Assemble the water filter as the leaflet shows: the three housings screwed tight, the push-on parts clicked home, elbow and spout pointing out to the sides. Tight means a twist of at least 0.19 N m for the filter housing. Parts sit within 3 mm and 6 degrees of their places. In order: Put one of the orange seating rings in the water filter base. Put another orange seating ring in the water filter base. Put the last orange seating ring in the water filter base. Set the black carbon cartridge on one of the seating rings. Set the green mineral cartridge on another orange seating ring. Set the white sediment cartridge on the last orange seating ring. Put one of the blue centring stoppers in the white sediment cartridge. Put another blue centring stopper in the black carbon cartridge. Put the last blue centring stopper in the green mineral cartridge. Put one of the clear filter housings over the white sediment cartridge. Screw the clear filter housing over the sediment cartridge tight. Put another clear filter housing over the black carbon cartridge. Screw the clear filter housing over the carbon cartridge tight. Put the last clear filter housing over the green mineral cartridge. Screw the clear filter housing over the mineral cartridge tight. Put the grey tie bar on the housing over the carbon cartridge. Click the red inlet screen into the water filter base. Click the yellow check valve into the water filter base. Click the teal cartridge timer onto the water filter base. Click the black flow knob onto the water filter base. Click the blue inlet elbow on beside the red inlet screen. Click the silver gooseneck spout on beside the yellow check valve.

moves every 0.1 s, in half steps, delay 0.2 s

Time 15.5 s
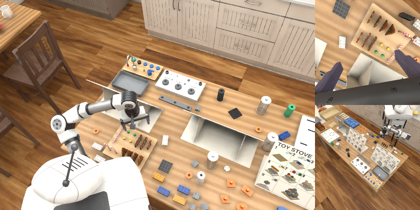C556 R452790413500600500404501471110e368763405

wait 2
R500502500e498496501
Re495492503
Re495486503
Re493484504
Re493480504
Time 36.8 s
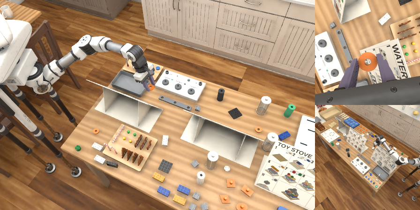C556 R471782468524596483442500419038e384750525

B505534489
B505536488
B505538488
B506539487
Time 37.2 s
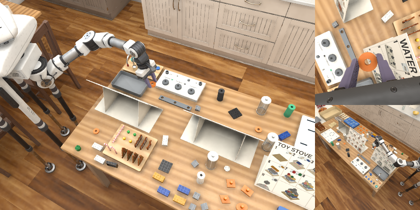C556 R474782474524596482439500421038e389750533

B506541486
B506543485
B506544485
B507545485
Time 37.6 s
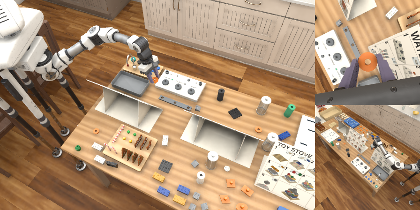C556 R478782482523596481436500423038e396750546

B507546485
B507547484
B507547484
B507548484
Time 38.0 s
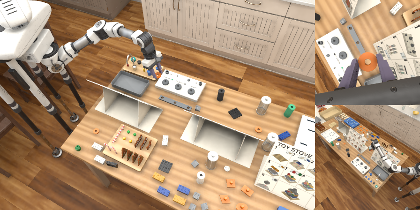C556 R482782491522596480432500426038e403750558

B507548484
B507548483
B507547484
B507547484
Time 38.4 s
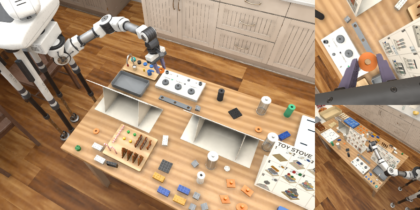C556 R486782498521596479429500429038e409750568

B507546485
B507545485
B507544485
B506543485
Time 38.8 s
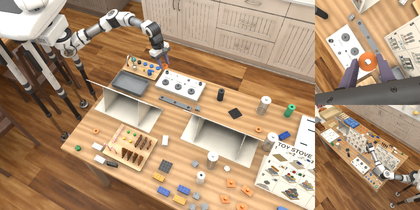C556 R492782507520596478426500433038e419750582

B506542486
B506540487
B506538487
B505535488
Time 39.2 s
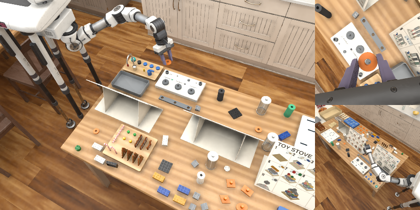C556 R496782514519596478424500436038e426750589

B504533489
B504531490
B504529490
B504526491
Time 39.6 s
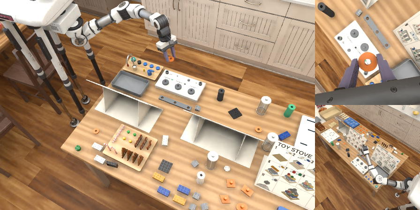C556 R501782520518596477421500439038e434750600

B503523492
B503520493
B503518494
B502515495
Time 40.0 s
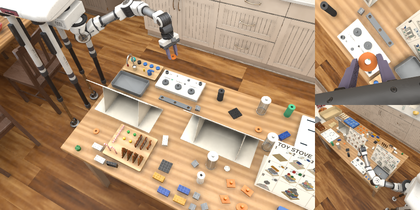C556 R504782524518596476420500440038e439750605

B501512496
B501508497
B501505498
hold
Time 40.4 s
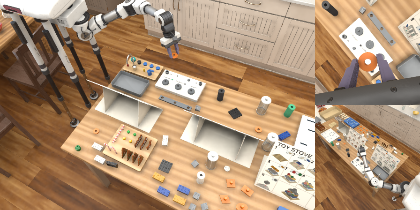C556 R505782525518596476419500441038e441750607

hold
hold
R501518496500512500500
R505542491500526500500
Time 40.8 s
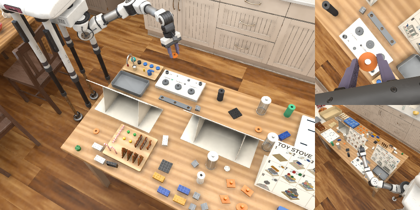C556 R506782525518596476419500442038e442750608

R508572486500544500500
R509592484500556500500
R510606482500562500500
R509608484500564500500
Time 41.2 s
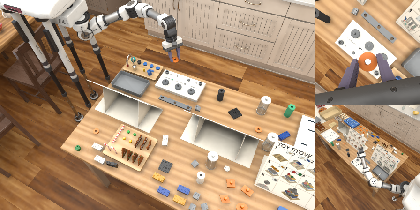C556 R507792524512596473408500461038e444756607

R507610483498566499500
R507608485498566499500
R506606487500564500500
R505600489500560500500
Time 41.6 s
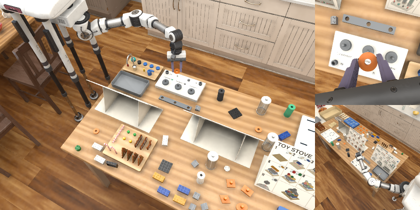C556 R508815520498595470400500507038e447770603

R503584490500544500500
R504560495501528498500
R502530499501514498500
R501510502
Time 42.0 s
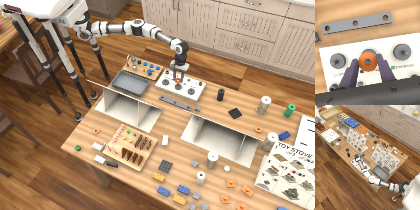C556 R509835518486595473410500544038e448782592

hold
hold
R498512499
R498524499
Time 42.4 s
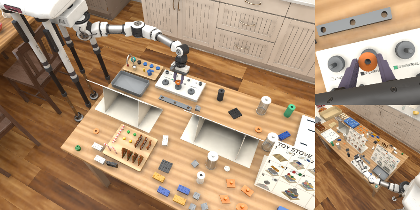C556 R509836518486595474411500546038e448783592

R500534500
R500536500
R500532500
R500524500
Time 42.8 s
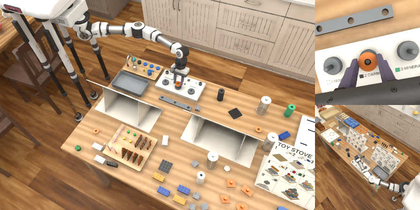C556 R509841518486595474411500546038e448785592

R500512500
hold
hold
R500502500500500500517
hold
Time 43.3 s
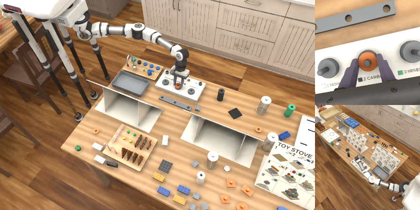C556 R509845518486595474411500546038e448787592

hold
hold
R500500500
hold
hold
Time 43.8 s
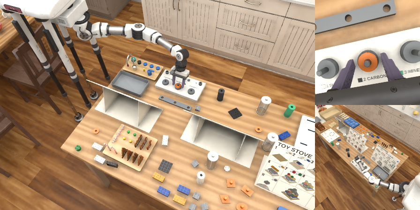C556 R509846518486595474411500546055e448788592

hold
R500478500500500500503
R500454500
R497426497502498499500
R491410495
R479398487504496499500
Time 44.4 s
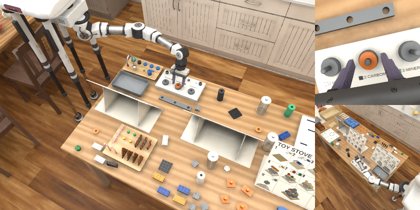C556 R509840518487596474411500546055e448783592

R468396482504496499500
R454398473505496497500
R445404469505496497500
R434414461504496499500
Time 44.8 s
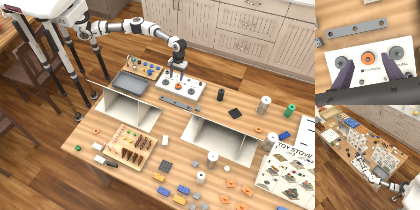C556 R505821516488596476410500544058e448775592

R427424457504496499500
R420432453504496499500
R419438450504496499500
R414446447504496499500
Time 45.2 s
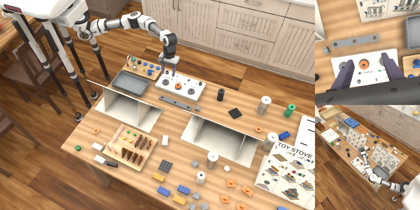C556 R490801507491597479409500540058e446762592

R410452445504496499500
R408458447504496499500
R406464444504496499500
R404470444504496499500
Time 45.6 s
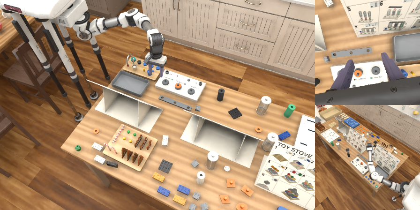C556 R475791497492598482407500538058e445757588

R405474442504496499500
R403478441504496499500
R403480441504498499500
R400486442504498499500
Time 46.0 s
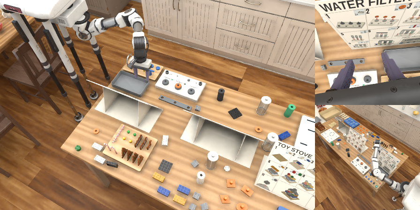C556 R455784486494599485406500535058e442751580

R402490443505496497500
R403494441503496497500
R401496441502496499500
R401500441504496499500
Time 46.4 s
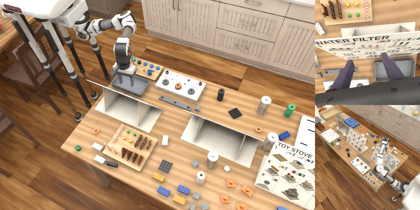C556 R435781474496599488405500533058e436746568

R401506441504496499500
R401510441504496499500
R403514441504496499500
R403518441504496499500
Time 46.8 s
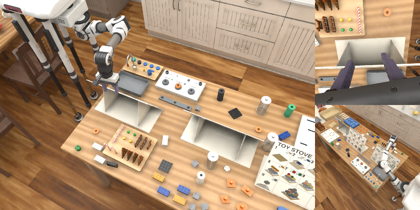C556 R412782460497600491404500530058e426744549

R404526444502496499500
R406532444502496499500
R408540445504496499500
R412550446504496499500
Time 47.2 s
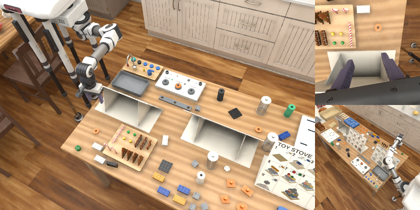C556 R394785449498600494404500527058e417745538

R419562450502494499500
R434576461502496499500
R451586470502496499500
R472578483
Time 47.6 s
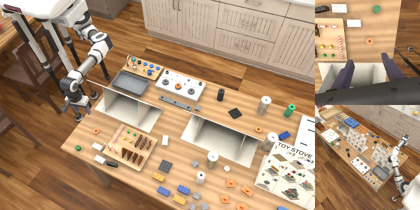C556 R376795438499600498403499524058e404750524

R490562493502498501500
R500534500
R500512500500500500500
hold
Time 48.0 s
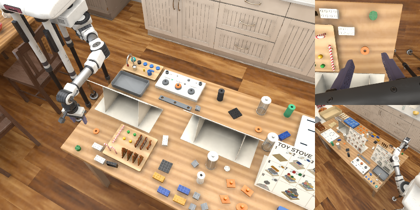C556 R369812434499600500402499522058e400759519

R500498500
R501502502
R508514509
R516532517
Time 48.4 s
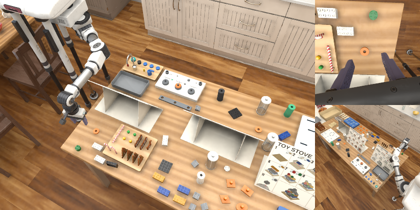C556 R369813434500600500402500522058e400759519

R522562525
R526586531
R526600531
R523594528
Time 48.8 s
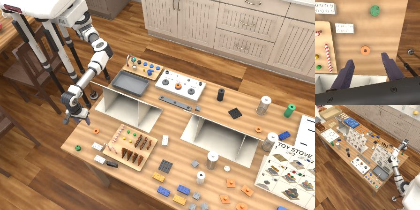C556 R372819437500600500402500522058e405761521

R513560519
R506522508
hold
R500500500
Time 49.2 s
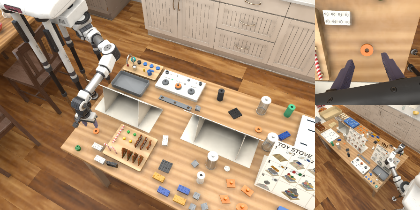C556 R376837443499600500402499522058e413768525

hold
Re489472497
Re480446496
Re468416496
R501494498e462420495
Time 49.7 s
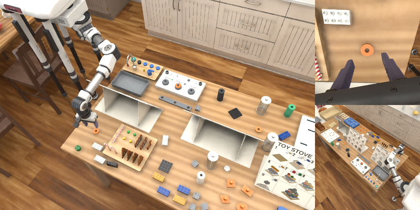C556 R376837443499600500402499522058e413768525

Re464440495
Re461444497
Re457448495
Re456452495
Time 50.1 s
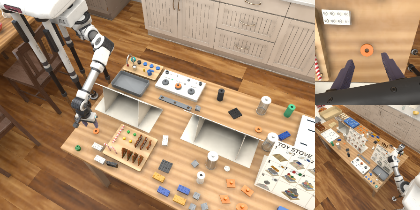C556 R376837443499600500402499522058e404750524

R501498498e453456496
Re463468497
hold
hold
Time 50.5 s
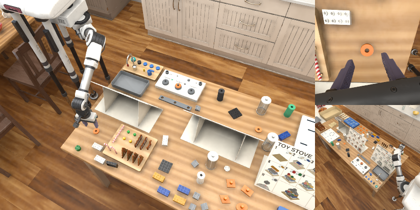C556 R376837443499600500402499522058e395742523

hold
R503522505e513514500
R506540508e521526498
R506534506e518522497
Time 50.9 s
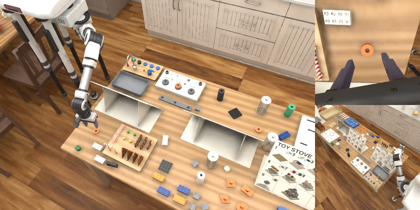C556 R376838443500600500402500522058e396742523

Re510510501
hold
hold
R499520502e506514495
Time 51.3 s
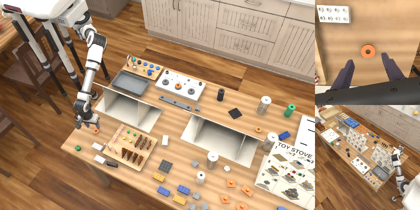C556 R377843444499600500402499522058e398745523

R499542502e514532494
R499556504e521546492
R499554502e521548492
R500544500e516540495
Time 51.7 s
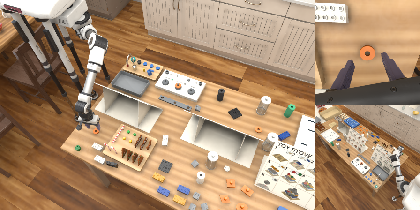C556 R377849444499600500402499522058e401751522

R500532500e510530495
R500516500e505516497
R500506500e502506499
hold
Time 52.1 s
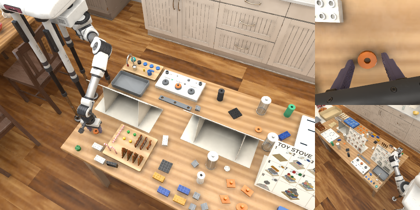C556 R377857444499600500402499522058e403757521

hold
R500500500501500498460
R500500500501500498460
R500500500500500500460
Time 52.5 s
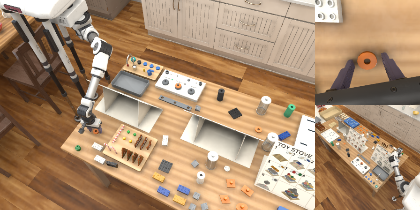C556 R377857444499600500402499522058e403757521

R500500500500500500460
R500500500500500500460
hold
hold
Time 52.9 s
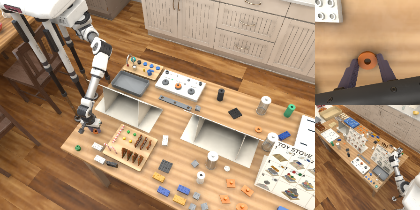C556 R377857444500600500402500522039e403757521

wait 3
R500476500500496500500e510498507
R499450502500490500500e518490516
R503422503500478500500e527484523
R505406506500470500500e530484526
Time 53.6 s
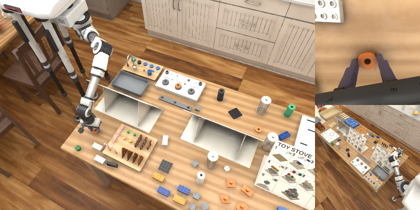C556 R377854444500600500402500520039e403757521

R512394510500464500500e531478530
R517392513502462501500e532482533
R523390520502460501500e536488534
R530394524502460501500e538496534
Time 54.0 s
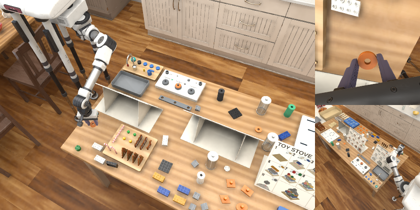C556 R379834446500600499400500498039e409753527

R537398530500460500500e536490538
R544400534500460500500e536490540
R551404539502462501500e533484543
R556412542502462501500e533488543
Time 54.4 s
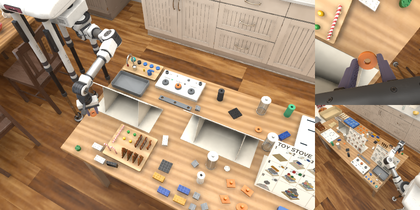C556 R386809452500600499406500466039e419750536

R563420548502460501500e531480549
R568426552502460501500e528470559
R573432556500462500500e525464562
R576438559500462500500
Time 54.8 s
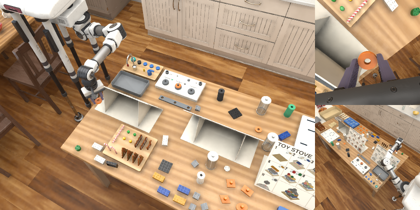C556 R397793460500600500417499444039e424747544

R581448562502460499500e528484565
R585456565502460501500e531498562
R587466566502462501500e530500566
R588474567500462500500e525492570
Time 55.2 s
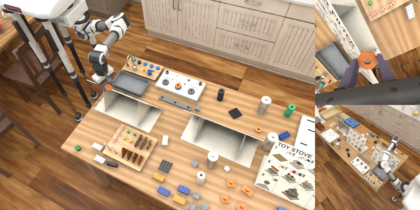C556 R414781472500600500436500423039e430741558

R588480567501460498500e518490570
R590488569502460499500
R592498570502462501500
R592506570500462500500
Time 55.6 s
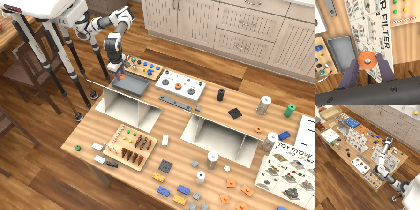C556 R434776488500600500463500407039e436740575

R592516570500460500500
R590522569500460500500
R588534567500460500500
R585542564501462498500
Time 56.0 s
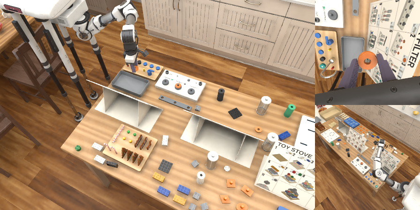C556 R453778503500600500491500400039e439741589

R582552560501462498500
R578558559500460500500
R573568556500460500500
R566578550500462500500
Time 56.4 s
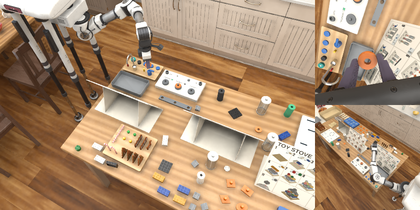C556 R468787514500600500515500401039e440744597

R559588545501462498500
R553594539500460500500
R543600532500460500500
R534604525500460500500
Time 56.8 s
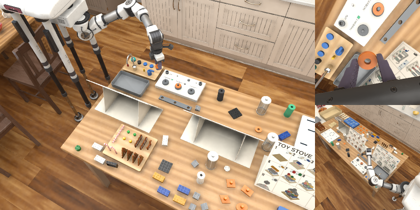C556 R481804524500600500542500409039e442751605

R524608518501462498500
R515604511501464498500e513554506
R506586506500474500500e509544505
R503564503500484500500e506532502
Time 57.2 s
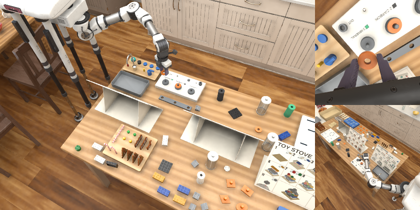C556 R488828529500600500568500427039e445763609

R499532502500492500500
R498510499
R500500500
hold
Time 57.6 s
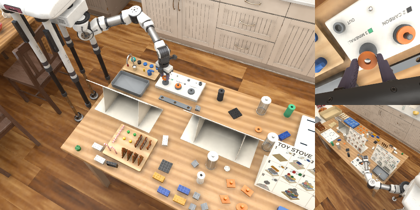C556 R488837530500600500574500433039e446767609

hold
R501510498
R502522499
R502532499
R500536500
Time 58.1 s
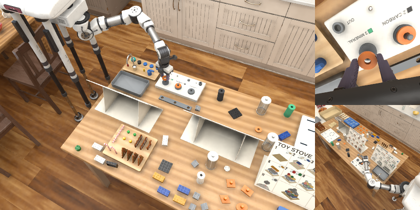C556 R488839530499600500574500432039e446768608

R498532499
R500522500
R500512500
hold
